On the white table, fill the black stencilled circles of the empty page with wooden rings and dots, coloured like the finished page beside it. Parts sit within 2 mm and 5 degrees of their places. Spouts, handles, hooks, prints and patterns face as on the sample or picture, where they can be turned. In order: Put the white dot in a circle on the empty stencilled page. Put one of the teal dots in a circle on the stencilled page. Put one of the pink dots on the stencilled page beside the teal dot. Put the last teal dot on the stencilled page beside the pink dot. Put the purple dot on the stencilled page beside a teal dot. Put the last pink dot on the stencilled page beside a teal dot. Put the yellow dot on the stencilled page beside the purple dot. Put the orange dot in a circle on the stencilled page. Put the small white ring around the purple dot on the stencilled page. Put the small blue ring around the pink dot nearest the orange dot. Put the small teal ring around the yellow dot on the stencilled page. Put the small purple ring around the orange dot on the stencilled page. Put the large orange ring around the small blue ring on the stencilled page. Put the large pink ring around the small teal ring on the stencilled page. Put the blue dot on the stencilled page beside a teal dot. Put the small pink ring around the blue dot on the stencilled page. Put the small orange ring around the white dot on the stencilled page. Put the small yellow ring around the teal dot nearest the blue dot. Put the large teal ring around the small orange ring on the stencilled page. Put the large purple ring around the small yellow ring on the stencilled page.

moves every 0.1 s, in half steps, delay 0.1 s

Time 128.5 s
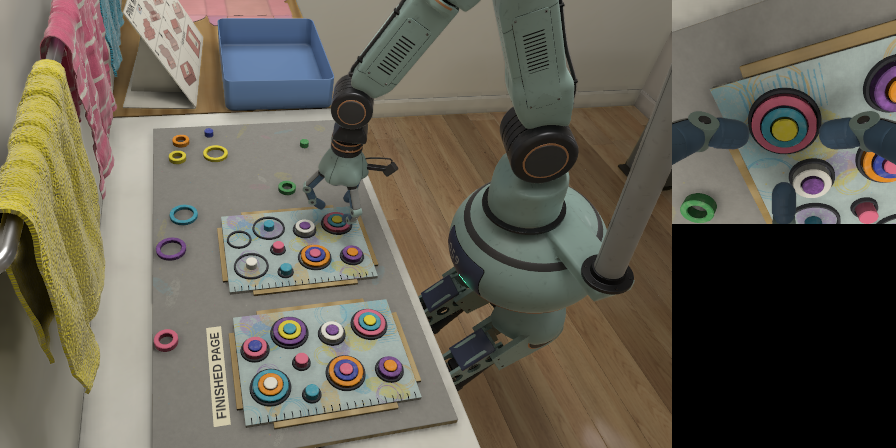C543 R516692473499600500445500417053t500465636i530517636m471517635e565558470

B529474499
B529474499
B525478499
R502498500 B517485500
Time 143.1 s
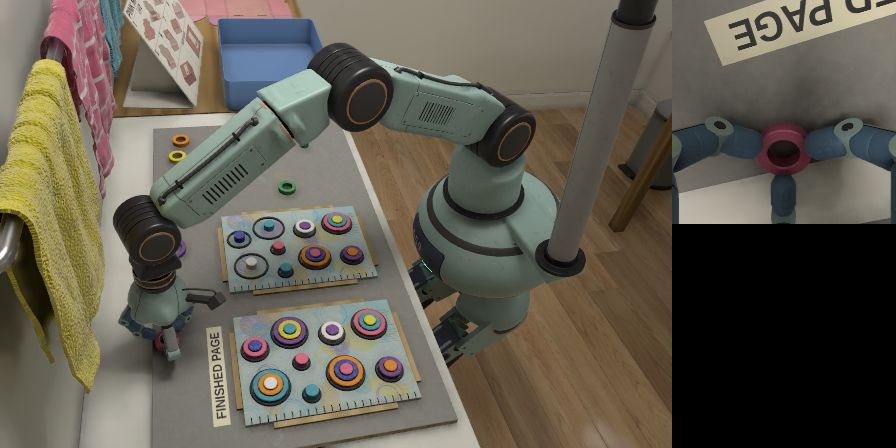C543 R447702396500600500444500417031t500476632i521512632m480511632e514603439

R510458525
R518454551
R526462572
R534480585
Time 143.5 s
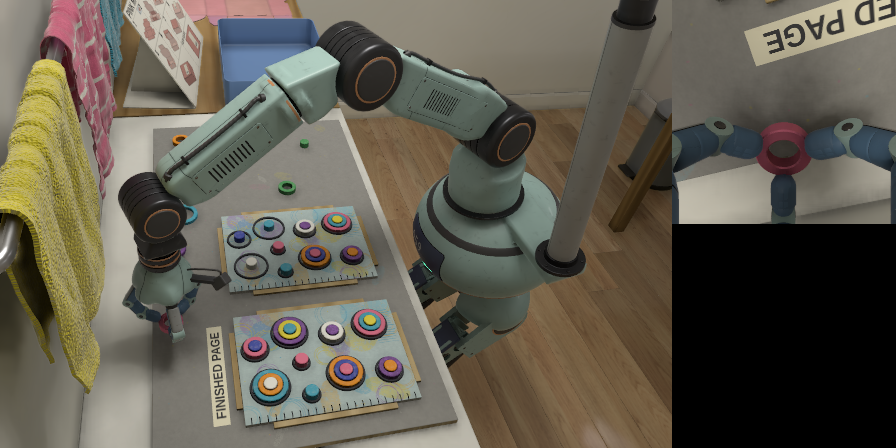C543 R450693404499600500444500417031t500476632i521512632m480511632e519591445

R536492595
R539498599
R539500599
R536500595
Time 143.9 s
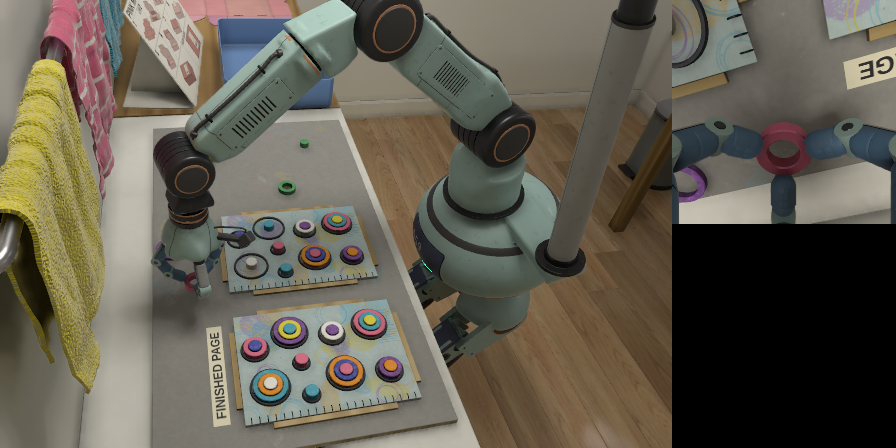C543 R458692424500600500444499417031t500476632i521512632m480511632e525579456

R536500595
R539502597
R536504591
R531508578
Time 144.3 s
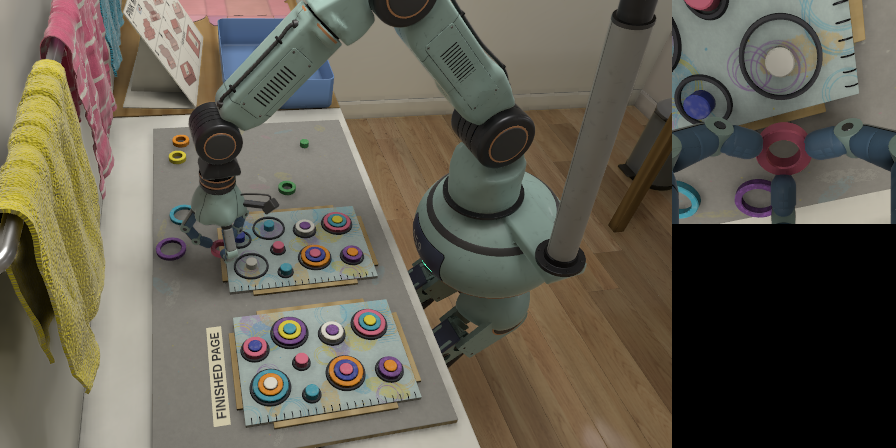C543 R466692445500600499444499417031t500476632i521512632m480511632e530571465

R521512556
R513516537
R508514517
hold
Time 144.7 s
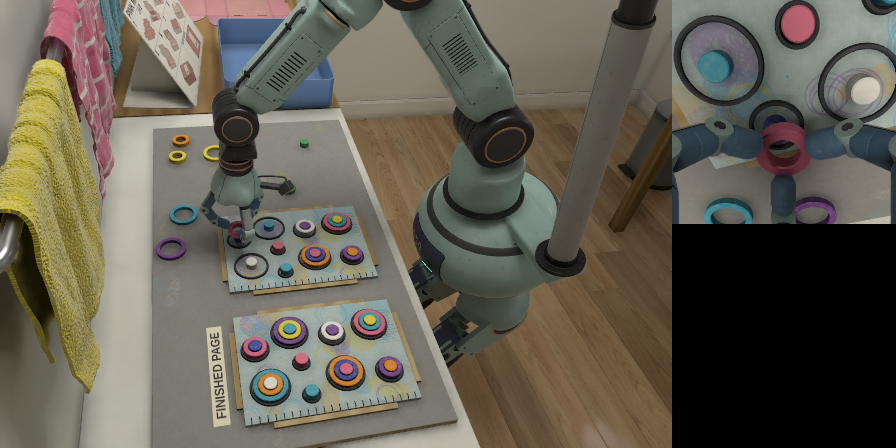C543 R470695456500600500444500417031t500476632i521512632m480511632e531570468

hold
R500500500
hold
R498504500
R496510502
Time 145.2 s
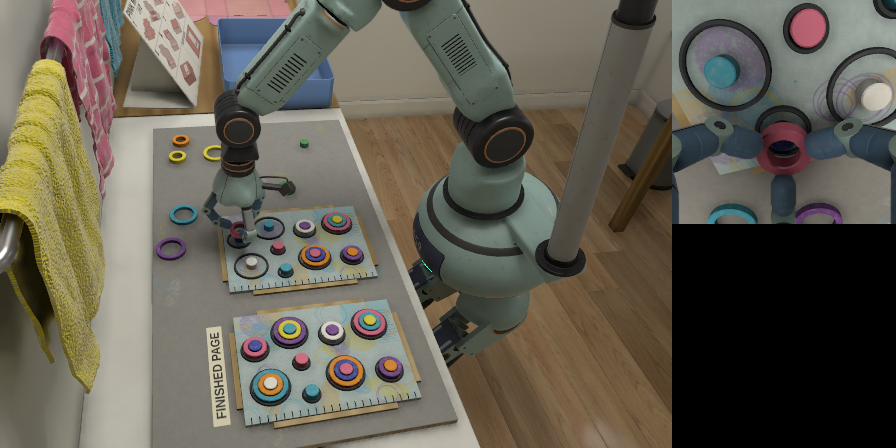C543 R470696456500600500444500417031t500476632i521512632m480511632e530570468

R496514502i496495498
R498518500
R500518500
R500516500
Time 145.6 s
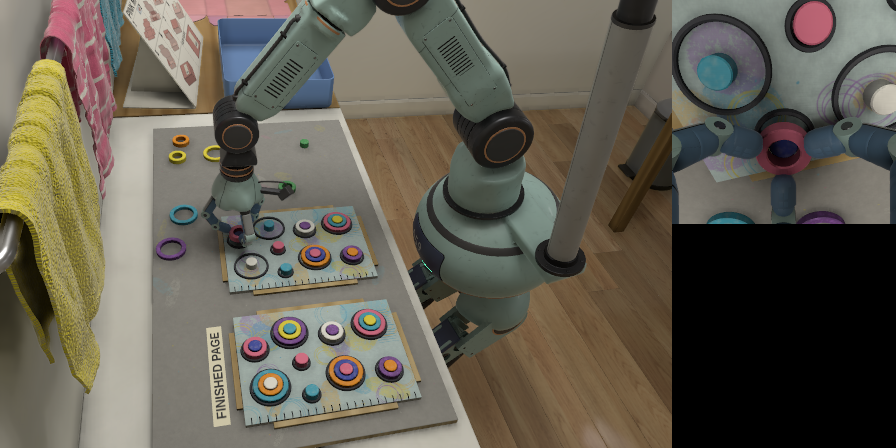C543 R470699457500600500444500417031t500476633i521511633m480511632e528572468

R500514500
R500510500
hold
R500502500i494498497
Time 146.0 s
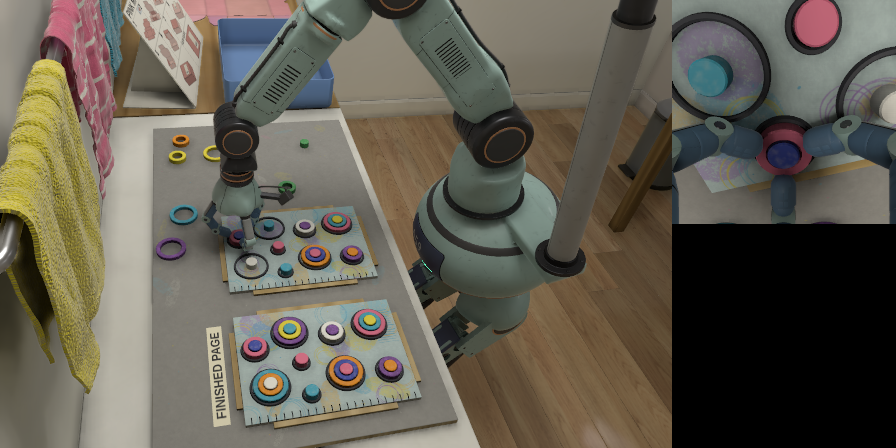C543 R470701457500600500444500417031t500476632i522510632m480511632e527573468

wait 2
Rt500502499i497499499m503499499
Rt500500501i500499500m501500500
Rt500498500i502501500m498501500
Rt500495500i504502500m496502500
hold
Rt500498500m496502500
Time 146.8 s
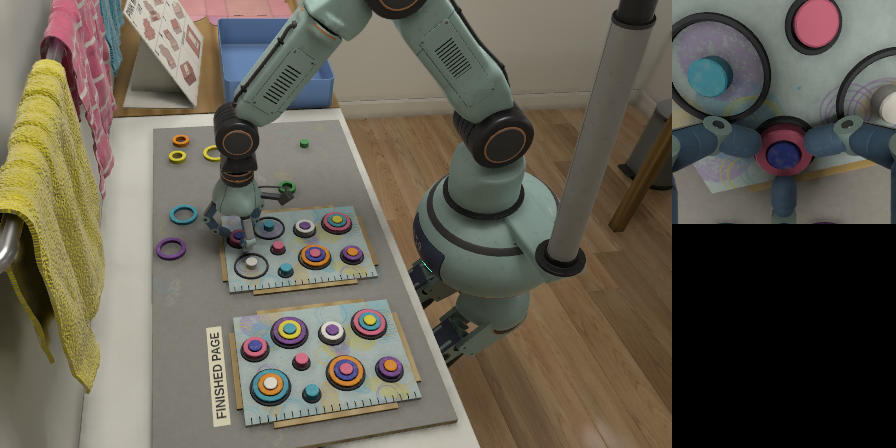C543 R470701457500600500444500417036t500473633i524512632m478512633e527573468

Ri501501500
Ri500501500
R500492500i499501500
R500482500
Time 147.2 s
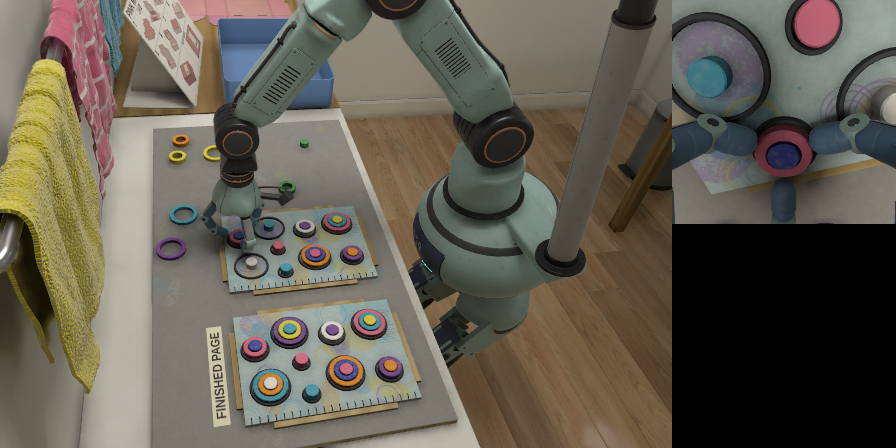C543 R470701457500600500444500417040t500472633i525513633m475514633e527573468

R495474510i500501500
R483470532
R469474557
R457484580
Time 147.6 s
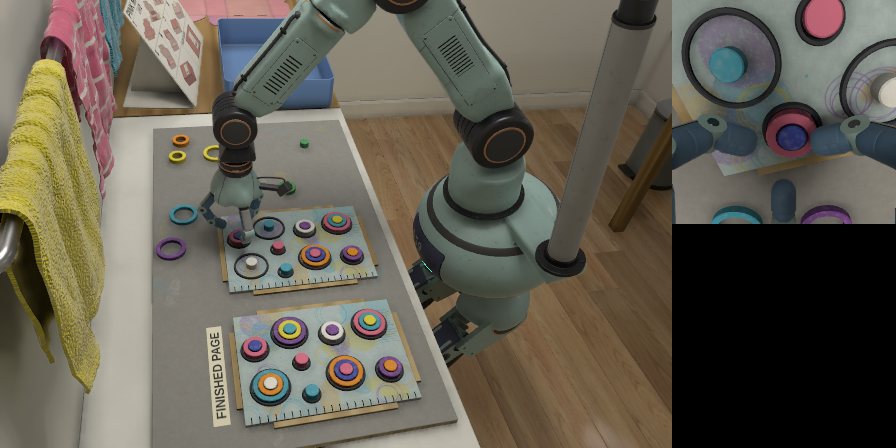C543 R468695461500600500444500417041t500472633i525514633m475514633e529571471

R450492593
R448498597
R446500597
R446500599
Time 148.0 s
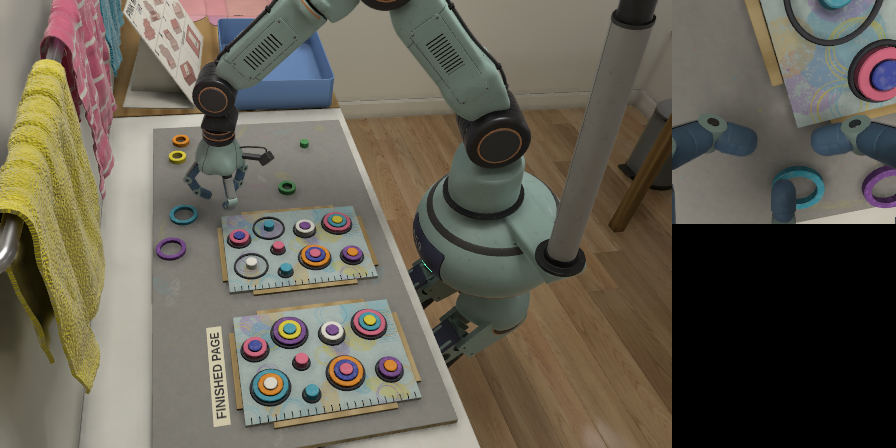C543 R457694481500600499444500417041t500472633i525514633m475514633e523576479

R447500601
R447500601
R446500599
R446502597
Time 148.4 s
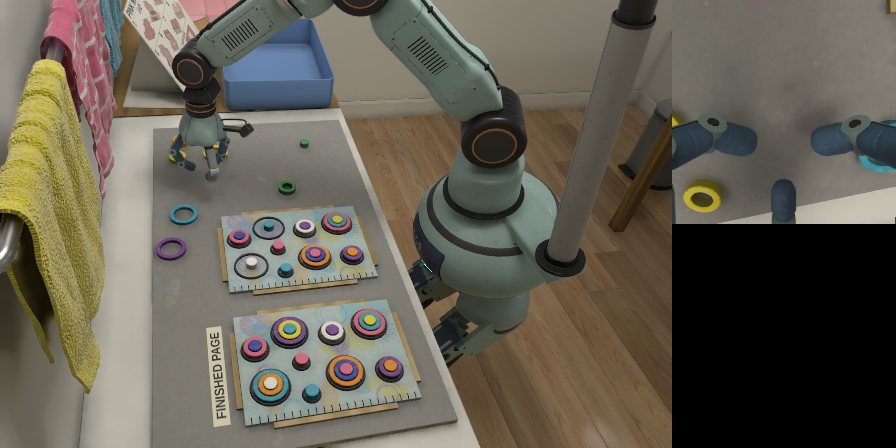C543 R445694503501600499444500417041t500472633i525514633m475514633e515584489

R446502599502500502500
R444502599
R450504593
R455510582
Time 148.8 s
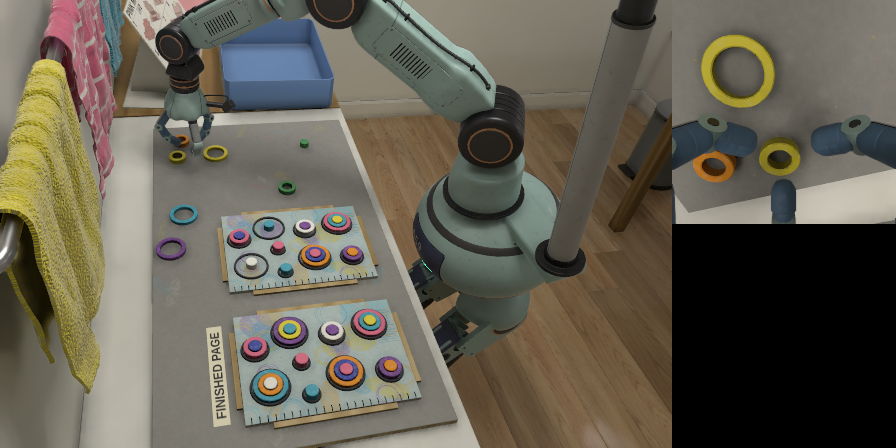C543 R434694524500600499444500417041t500472633i525514633m475514633e508597500

R465516563
R477520538
R490516519
R497508506
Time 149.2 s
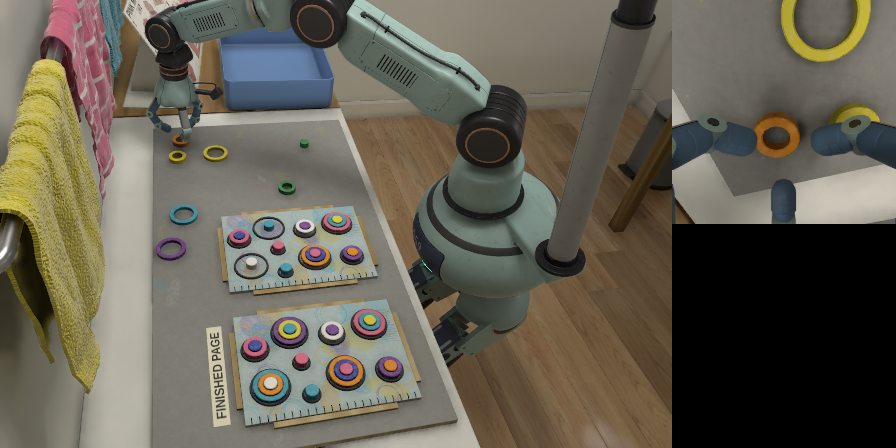C543 R428698536500600500444500417041t500472633i525514633m475514633e504607506

hold
hold
R500510498
R500518498
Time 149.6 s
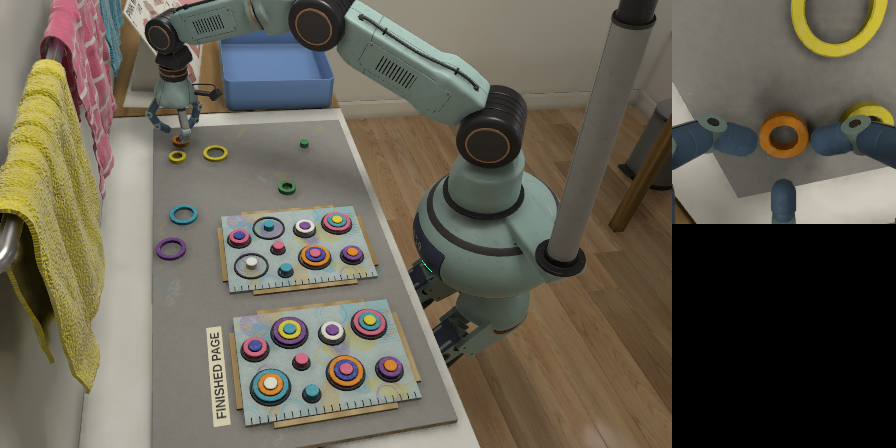C543 R428699537500600500444500417041t500472633i525514633m475514633e504607506

R500522500
R500520500
R500514500
R500508500
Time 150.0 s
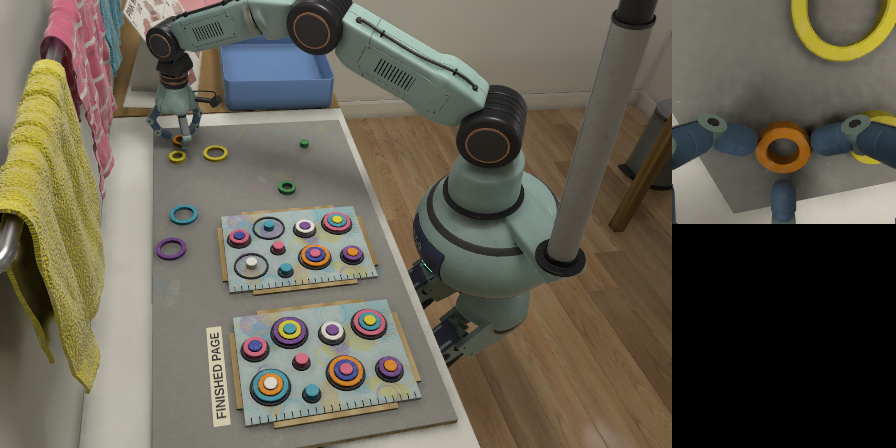C543 R428703537500600500444500417041t500472633i525514633m475514633e504609507

R500504500
hold
hold
Rt500505500i495498500m504498500
hold
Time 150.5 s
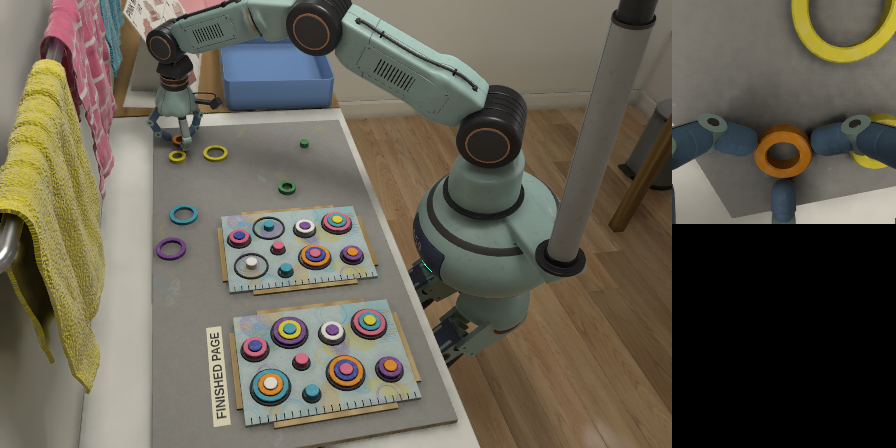C543 R428703537500600500444500417040t500473633i524514633m476514633e503609507

Rt500505500m504498500
Rt500503500i496497500m504498500
Rt500499499i498498499m502499499
Rt500501498i495497497m505497497
hold
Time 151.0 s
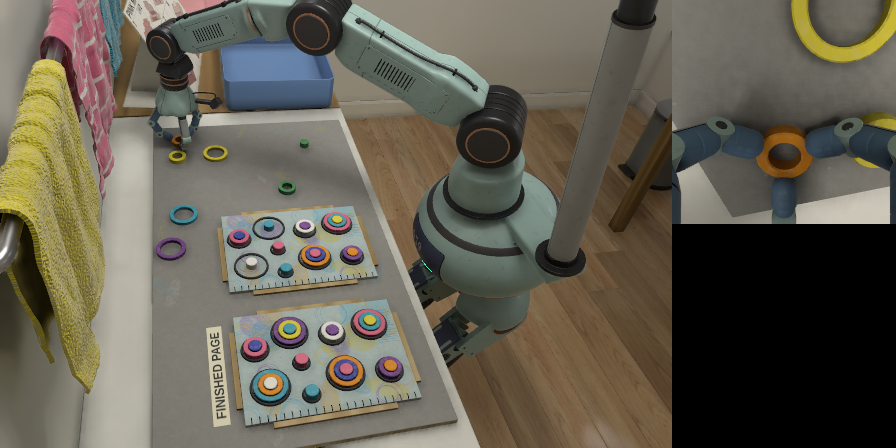C543 R428703537500600500444500417032t500476632i521512633m479512633e504609507

R500498500t500503499i495498498m505497498
R502490500t500504499i495498498m505497498
R504472496
R509456485t500504498i495497497
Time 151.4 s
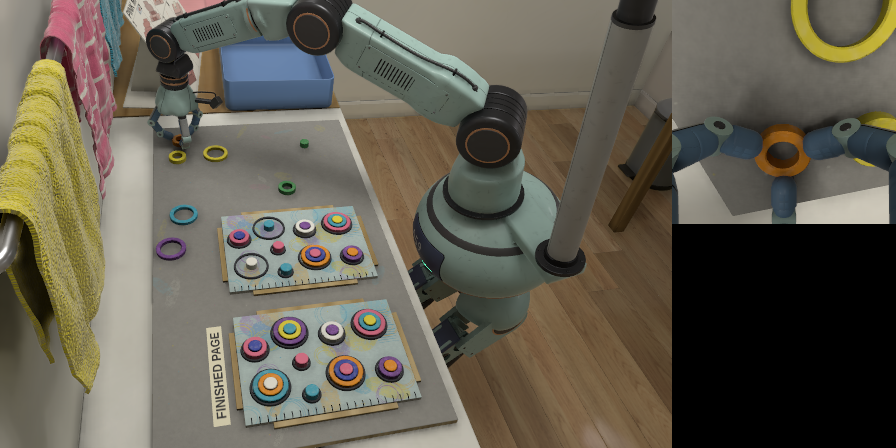C543 R428702537500600500444500417031t500476632i520511632m480512632e504607506

R522452458m505496497
R536458431
R546472410
R552488403
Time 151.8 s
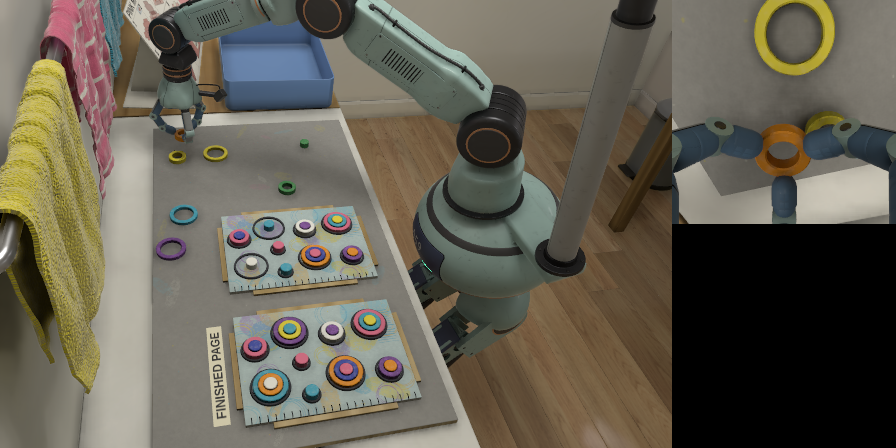C543 R433692526499600500444500417031t500476632i520511632m480512632e510592498

R553498399
R552500401
R553500399
R553500399
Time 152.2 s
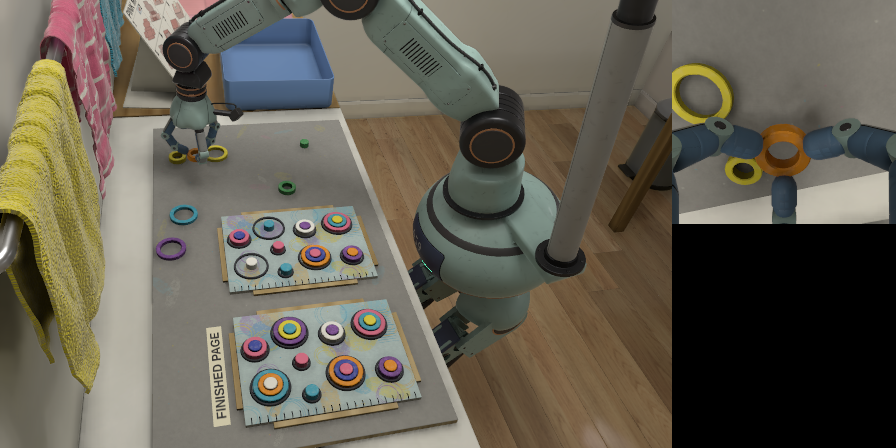C543 R445692504499600500444500417031t500476632i520511632m480512632e518581487

R552500401
R552500401
R552500401
R554500401m504495497
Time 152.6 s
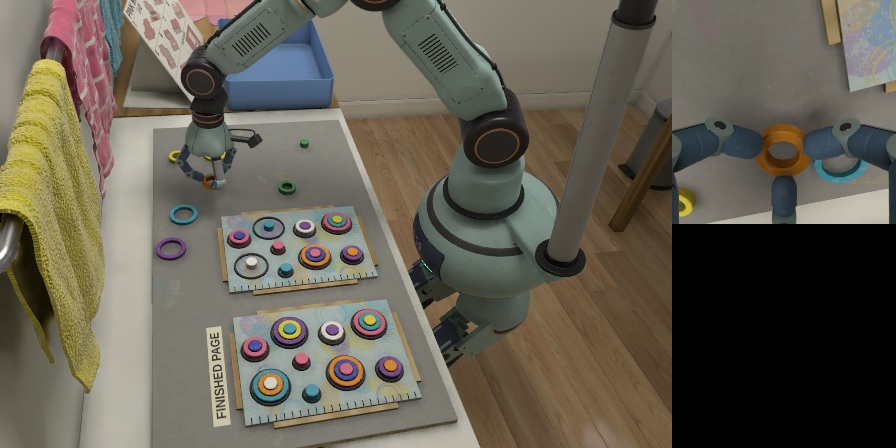C543 R456692482499600501444500417031t500476632i520511632m480512632e525573477

R554500401
R551498399
R552500401
R552502403
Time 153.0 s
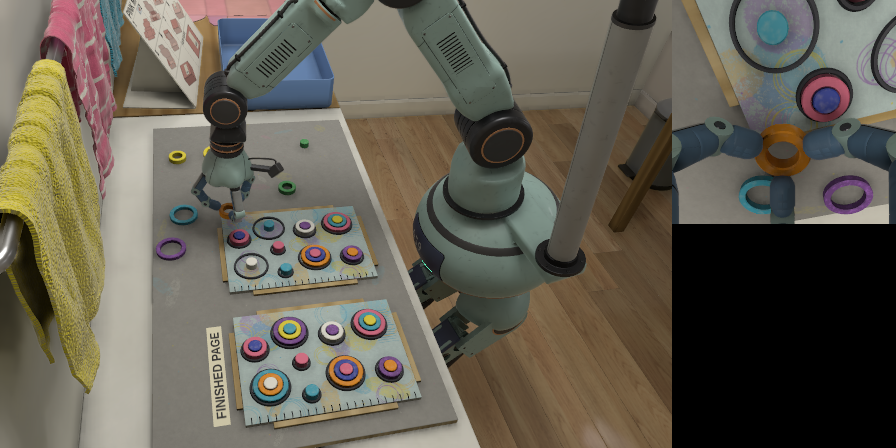C543 R467692460499600501444500417031t500476632i520511632m479511632e532569469

R546504412
R540508424498500498500
R526516448
R515518469
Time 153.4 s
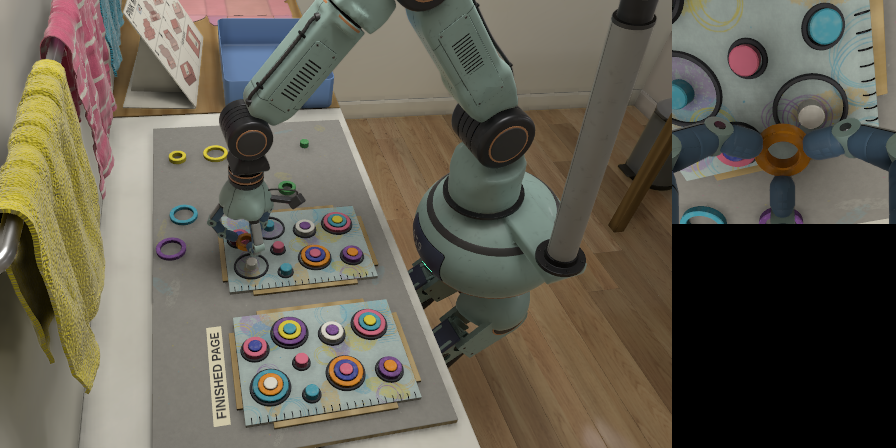C543 R477693442500600501444500417031t500476632i520511632m479511632e534569463

R507512487
hold
R500500500
hold
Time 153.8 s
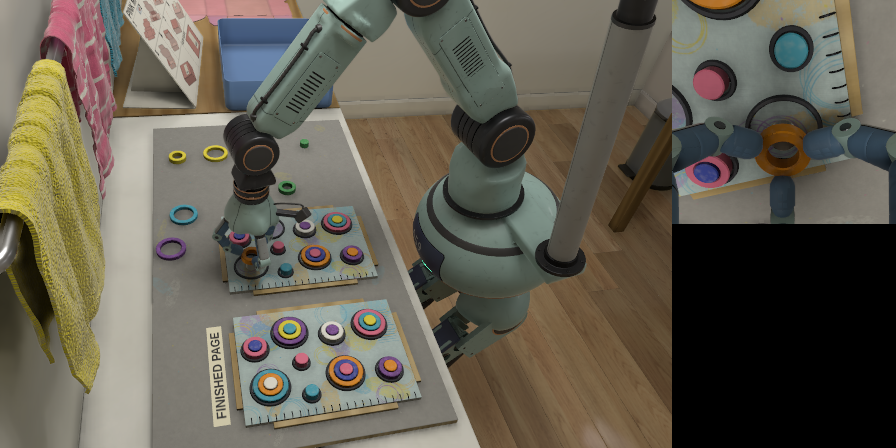C543 R478695439500600500444500417031t500476632i520511632m479511632e534569462

hold
R498506500
R498512500
R498516498
R500518500
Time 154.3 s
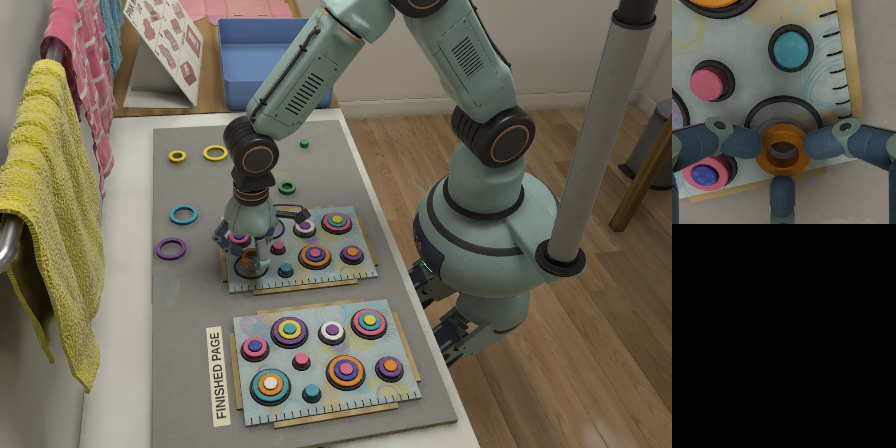C543 R478697439500600500444500417031t500476632i520511632m479511632e533570461

R500518500
R500514500
R500510500
R500508500
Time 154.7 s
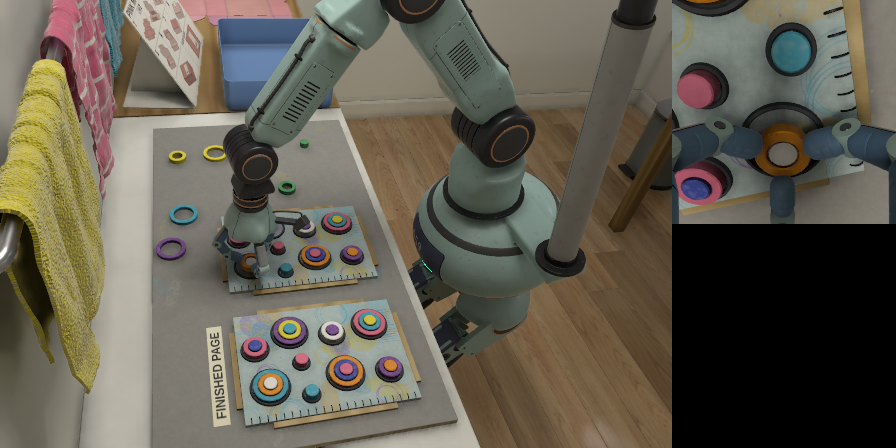C543 R478700439500600500444500417031t500476632i520511632m479511632e531572461

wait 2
Rt500503498i497498498m504497498
Rt500501499i499499499m501499499
R502500500t500499500i501501500m499501500
Rt500497500i503502500m497502500
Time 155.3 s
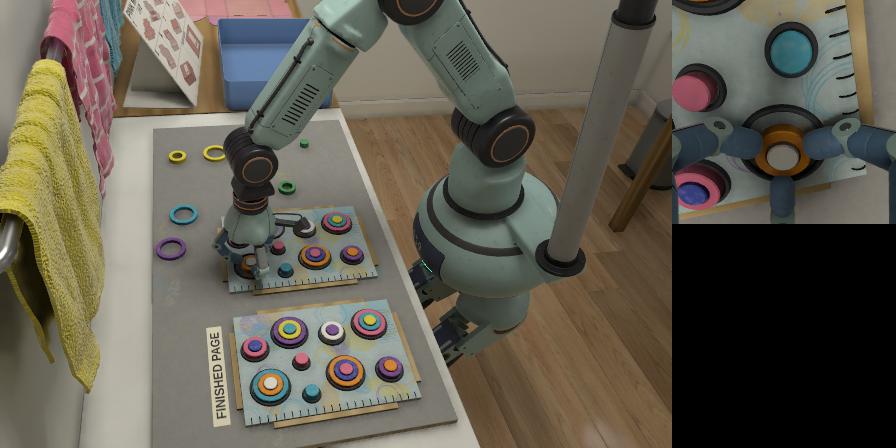C543 R478701439500600500444500417031t500475632i520511632m479511632e531572461

R500498500t500496500i504502500m496502500
Ri504502500m497502500
hold
Ri501501500m499501500
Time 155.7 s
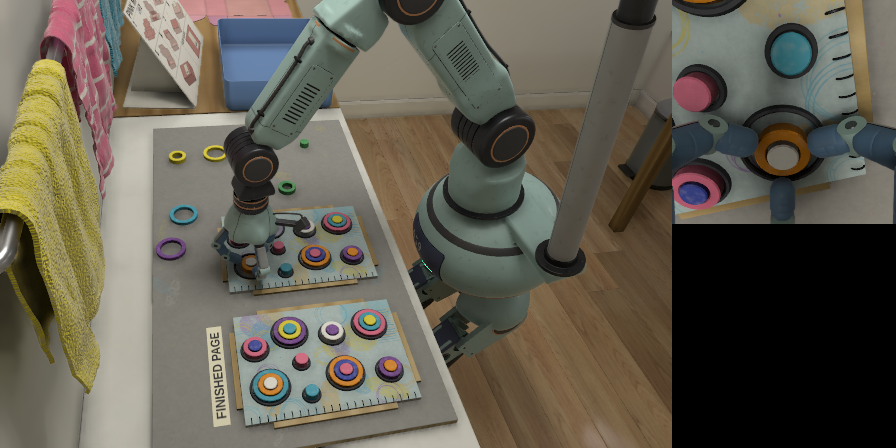C543 R478701439500600500444500417040t500472632i524513632m476513632e531572461

hold
R500488500
R498478504m500501500
R490472519
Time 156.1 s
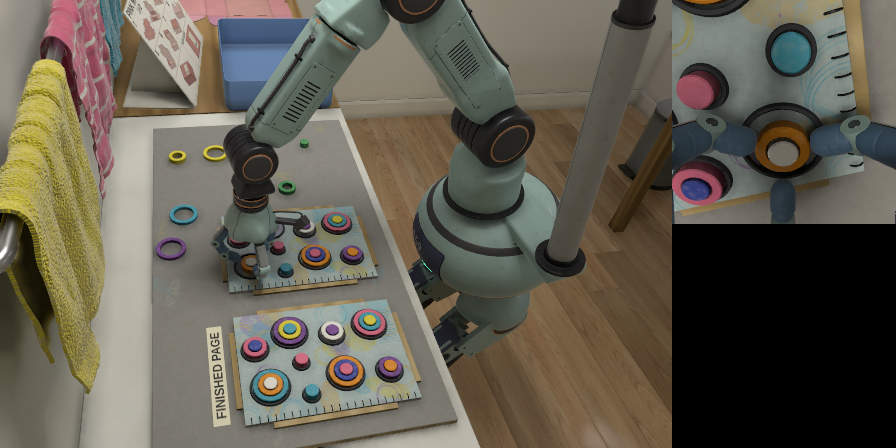C543 R478699440500600500444500417041t500471632i524514632m475514632e532571461

R477472538
R461480562
R451490579
R445496587
